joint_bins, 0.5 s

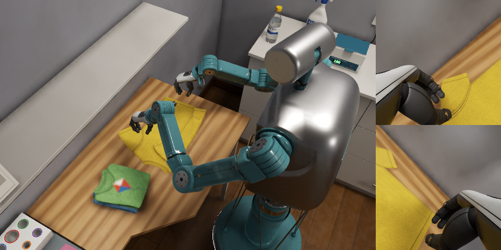R joints 38 20 -32 101 16 -84 30, 555 -159 92, 0 0 -100, 100 7 0, 22, tips 15 28 124, 21 65 125, 4 65 125. L joints 50 16 -43 88 13 -83 45, 595 122 92, 0 0 -100, -100 -7 0, 23, tips 15 -28 124, 21 -66 125, 4 -66 125. Torso joints 303. Base. Camera 12 896 1272, 28 -58 -76, -88 -48 4

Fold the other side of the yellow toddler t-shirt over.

128 128 128 127 128 129 128 59 128 128 128 128 128 128 128 128 128 128 128 128 127 128 129 128 61 128 128 128 128 128 128 128 128 128 128 153 131 128
